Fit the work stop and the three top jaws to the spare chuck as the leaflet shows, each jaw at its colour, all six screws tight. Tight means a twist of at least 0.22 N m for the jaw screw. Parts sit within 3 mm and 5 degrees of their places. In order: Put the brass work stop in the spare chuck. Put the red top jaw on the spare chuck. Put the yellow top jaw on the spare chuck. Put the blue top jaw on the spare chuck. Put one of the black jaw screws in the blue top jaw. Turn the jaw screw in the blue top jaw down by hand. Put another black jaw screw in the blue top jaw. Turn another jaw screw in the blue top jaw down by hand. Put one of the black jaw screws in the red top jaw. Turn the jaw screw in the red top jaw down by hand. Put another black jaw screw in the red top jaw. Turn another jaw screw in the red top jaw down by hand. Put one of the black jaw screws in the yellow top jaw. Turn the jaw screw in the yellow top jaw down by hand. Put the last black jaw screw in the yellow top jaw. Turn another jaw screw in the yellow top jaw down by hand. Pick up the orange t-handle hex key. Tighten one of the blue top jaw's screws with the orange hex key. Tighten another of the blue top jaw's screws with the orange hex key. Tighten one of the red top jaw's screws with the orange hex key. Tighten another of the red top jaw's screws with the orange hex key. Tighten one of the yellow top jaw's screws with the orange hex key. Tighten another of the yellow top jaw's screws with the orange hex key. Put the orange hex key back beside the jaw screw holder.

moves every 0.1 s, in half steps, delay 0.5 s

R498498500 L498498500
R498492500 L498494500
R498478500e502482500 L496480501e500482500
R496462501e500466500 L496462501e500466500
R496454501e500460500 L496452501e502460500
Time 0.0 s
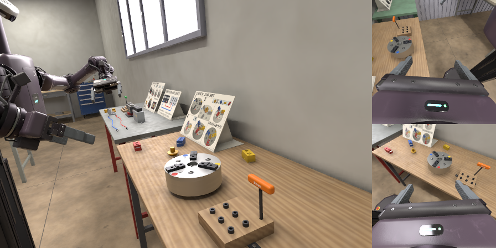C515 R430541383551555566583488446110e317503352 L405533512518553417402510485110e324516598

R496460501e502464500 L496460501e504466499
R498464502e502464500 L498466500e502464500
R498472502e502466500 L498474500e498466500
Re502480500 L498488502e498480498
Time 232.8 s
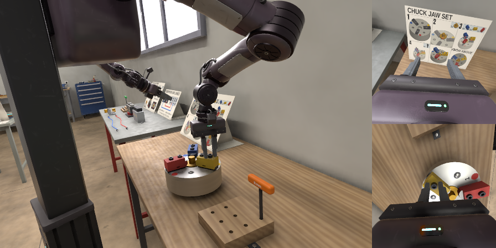C515 R511583436500600500404500471021e544492373 L470547561570557544553500415070e366456517

R499498496500384500500
R499498496500386500500
R500498498500386500500
R502500498500384500500e507470527
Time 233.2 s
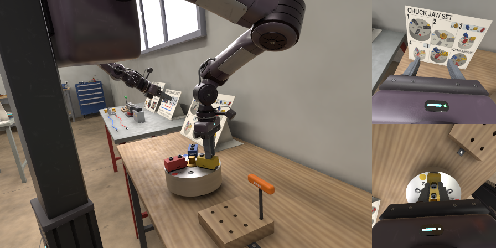C515 R511583436500600500460500408021e547487377 L470547561570557544553500415070e366456517

R502500498500386500500
R500498498502386500500
R499498496502386500500
R501498496500384500500
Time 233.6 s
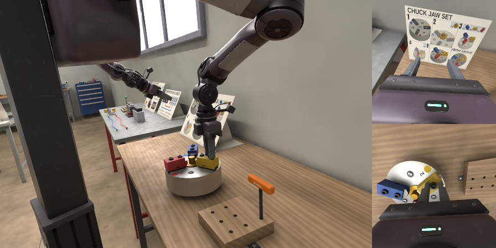C515 R512583436500600500535500406021e549481380 L470547561570557544553500415070e366456517

R500498498500384500500
R500498498500386500500e499466533
R500500498500394500486
R500500498500434500500
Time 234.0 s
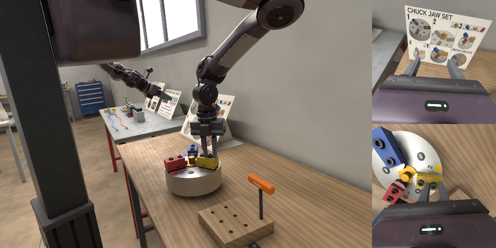C515 R512583436500600500597500477021e551475385 L470547561570557544553500415070e366456517

R499498496500476500500
hold
hold
hold
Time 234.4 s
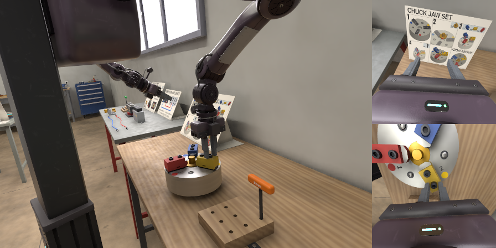C515 R512583436500600500580500560021e551468391 L470547561570557544553500415070e366456517

hold
hold
R500500498500548500500
R500500498500598500500
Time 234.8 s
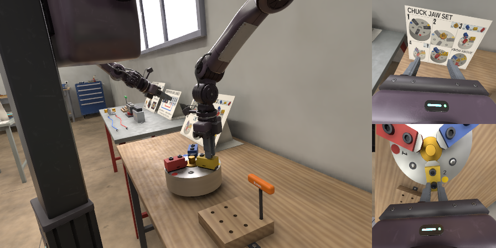C515 R512583436500600500559500581016e551466393 L470547561570557543553500415070e366456517

R500500498500614500500
R500500498500614500500
R500500498502614500500e498526478
R500500498502616500500
R502500498500616500500
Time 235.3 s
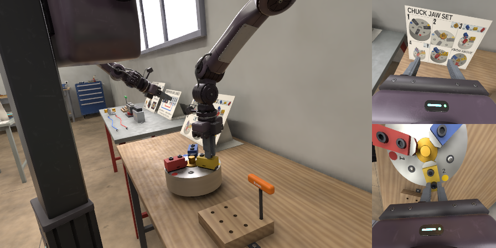C515 R512583436500600500577500563015e551467392 L470547561570557544553500415070e366456517

R502500498500614500500
R502500498500614500500
R502500498502616500500
R502500498502616500500e491522485
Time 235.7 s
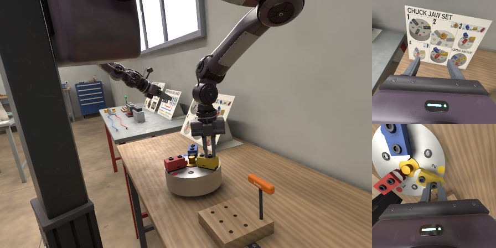C515 R512583436500600500600500493015e551474386 L470547561570557544553500415070e366456517

R502500498500614500500
R502500498500614500500
R501500496500614500500
R501500496500616500500
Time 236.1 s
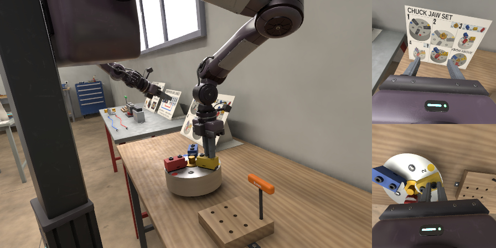C515 R511583436500600500549500413015e549481381 L470547561570557543553500415070e366456517

R501500496500616500500e490520489
R501500496500614500500
R501500496500614500500
R501500496500616500500
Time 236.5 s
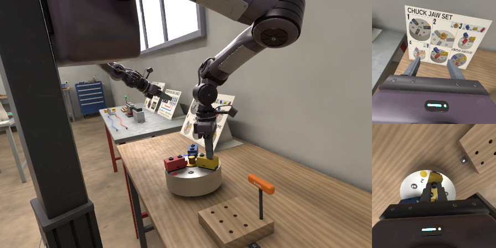C515 R511583436500600500475500403015e547486377 L470547561570557543553500415070e366456517

R501500496500614500500
R501500496500614500500e489516494
R499500496500614500500
R499500496500614500500
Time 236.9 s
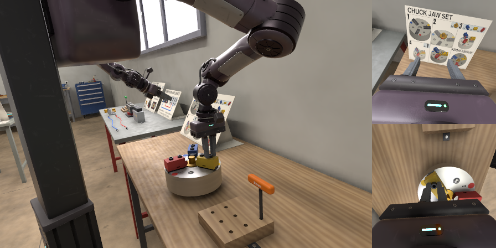C515 R511583436500600500406500467015e545491373 L470547561570557543553500415070e366456517

R499500496500606500514
R499500496500568500507
hold
hold
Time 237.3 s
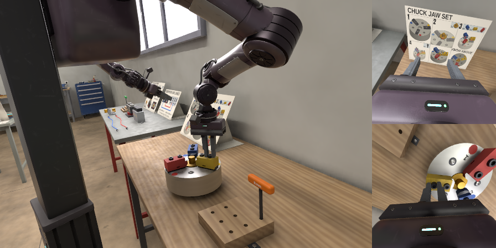C515 R512583436500600500414500551015e542496371 L470547561570557544553500415070e366456517

hold
hold
R500498498500492502500
R500498498500452500500
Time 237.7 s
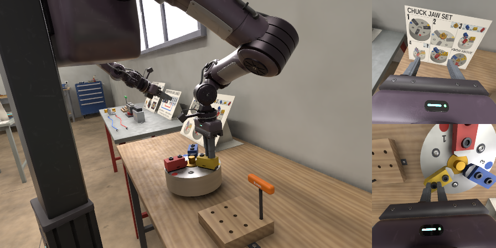C515 R512583436500600500459500591015e539500369 L470547561570557543553500415070e366456517

R500500498502408500500e516480512
R500498498502388500500
R499498496500386500500
R500498498500386500500
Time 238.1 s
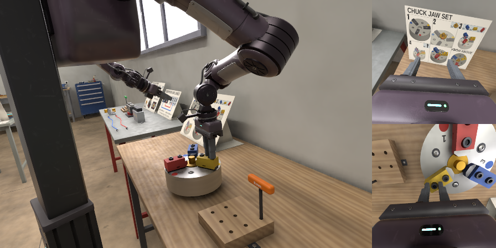C515 R512583436500600500460500592022e539500369 L470547561570557544553500415070e366456517

R500498498500384500500
R500498498500386500500e515476518
R499500496500386500500
R500500498500386500500
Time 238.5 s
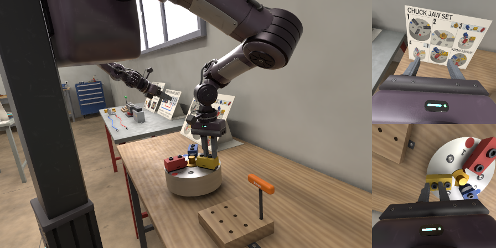C515 R512583436500600500411500546022e542496370 L470547561570557544553500415070e366456517

R500498498500384500500
R500498498502384500500e513470520
R499498496502386500500
R502498498500386500500
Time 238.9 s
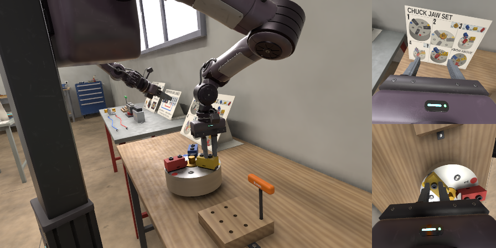C515 R512583436500600500404500472022e544492373 L470547561570557544553500415070e366456517

R500498498500384500500
R500498498500386500500
R499498496502386500500
R499500496502384500500e508472521
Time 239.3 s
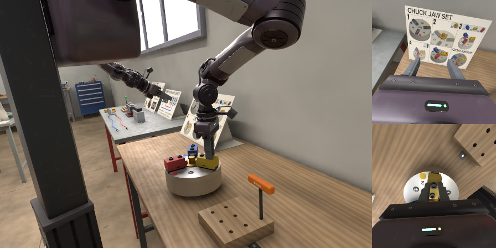C515 R512583436500600500470500404022e547487376 L470547561570557544553500415070e366456517

R499500496500384500500
R500498498500386500500
R500498498500386500500
R500498498500386500500e503466530
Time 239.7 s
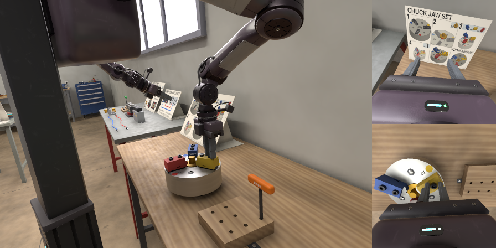C515 R512583436500600500554500416022e549481380 L470547561570557544553500415070e366456517

R500498498502386500500
R500498498502386500500
R499500496500392500486
R501498496500434500500
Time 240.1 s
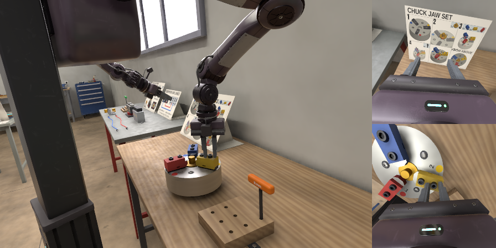C515 R512583436500600500599500488022e551475385 L470547561570557544553500415070e366456517

R500498498500478500500
R500500498500496500500
hold
hold
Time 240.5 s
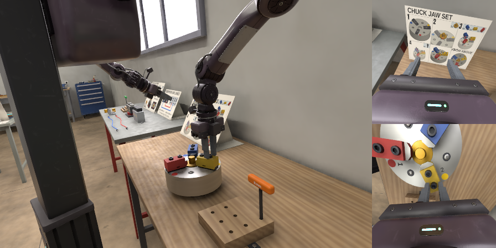C515 R512583436500600501574500567022e551468391 L470547561570557544553500415070e366456517

hold
hold
R502500498500550500500
R502500498500598500500
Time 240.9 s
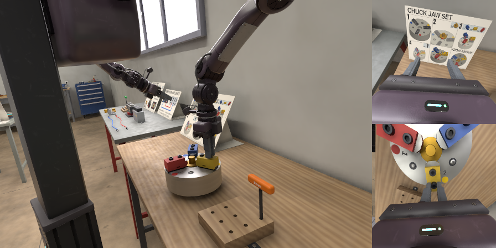C515 R512583436500600500559500581014e551466393 L470547561570557544553500415070e366456517

R502500498502614500500
R502500498502616500500e498528478
R502500498500614500500
R502500498500614500500
R502500498500616500500
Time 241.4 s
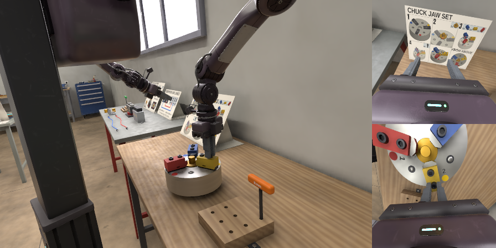C515 R512583436500600500577500563013e551467392 L470547561570557543553500415070e366456517

R502500498500616500500
R502500498500614500500
R502500498500614500500e493522485
R502500498500616500500
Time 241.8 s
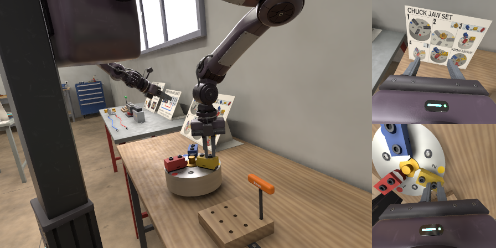C515 R511583436500600500598500482013e551474386 L470547561570557544553500415070e366456517

R502500498500614500500
R502500498500614500500
R501500496500614500500
R501500496500616500500e490520489
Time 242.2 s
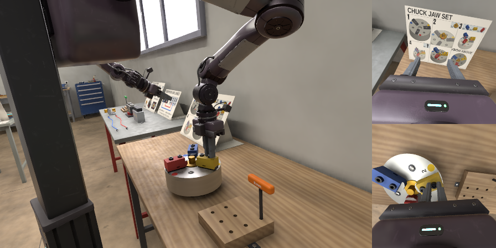C515 R511583436500600500549500413013e549481381 L470547561570557544553500415070e366456517

R501500496500616500500
R501500496500614500500
R501500496500614500500
R501500496500614500500
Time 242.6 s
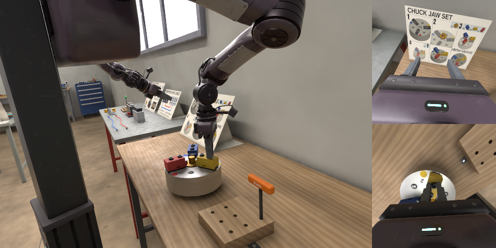C515 R511583436500600500465500406013e547486377 L470547561570557543553500415070e366456517

R501500496500616500500e487518494
R501500496500616500500
R501500496500614500500
R499500496500614500500
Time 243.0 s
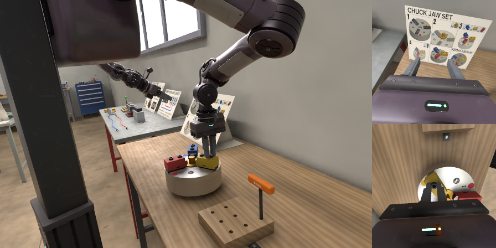C515 R512583436500600500406500467013e545491373 L470547561570557543553500415070e366456517

R499500496500606500515
R499500496500566500509
R499500496500524500500
hold
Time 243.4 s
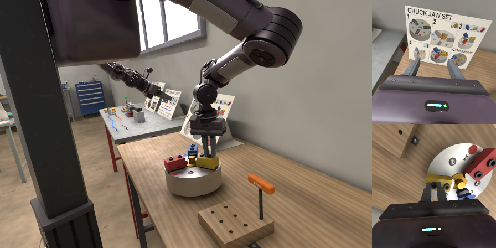C515 R512583436500600500409500542013e542496371 L470547561570557544553500415070e366456517

hold
hold
hold
hold
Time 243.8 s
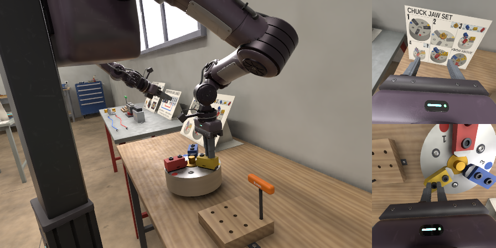C515 R512583436500600500460500592016e539500369 L470547561570557543553500415070e367456517

R500498498500492500500
R500498498500452500500e511486508
R500500498500408500500
R502500498502388500500
R499498496500386500500
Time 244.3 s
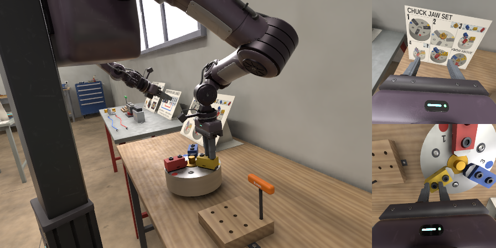C515 R512583436500600500460500592022e539500369 L470547561570557543553500415070e367456517

R500498498500386500500
R500498498500384500500e517476517
R500498498500384500500
R500498498500386500500
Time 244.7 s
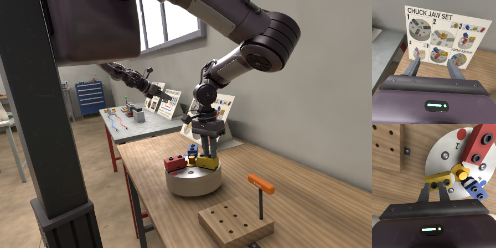C515 R512583436500600500423500564022e540498370 L470547561570557544553500415070e367456517

R500498498500386500500
R499498496500386500500e513474518
R500500498500384500500
R502500498500384500500
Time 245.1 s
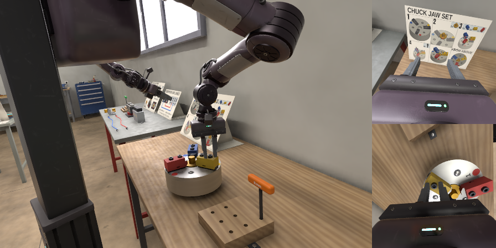C515 R512583436500600500400500493022e544493372 L470547561570557544553500415070e366456517

R502498498500386500500
R499498496500386500500
R499498496502386500500e509472521
R499498496500386500500
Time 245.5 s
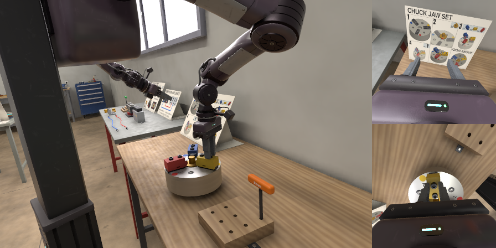C515 R512583436500600500441500419022e546488376 L470547561570557544553500415070e366456517

R500498498500386500500
R500498498500386500500
R500498498500384500500
R500500498500384500500e505468528
